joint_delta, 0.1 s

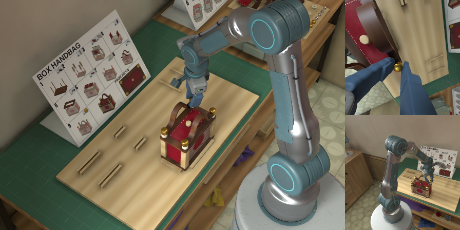R joints 7 17 124 -7 31 118, 487 -74 165, 14 -8 -99, 86 -48 16, 21. Torso joints 176. Camera -260 774 1404, 45 -46 -76, -71 -70 0

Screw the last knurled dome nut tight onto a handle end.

R500500500500500498515
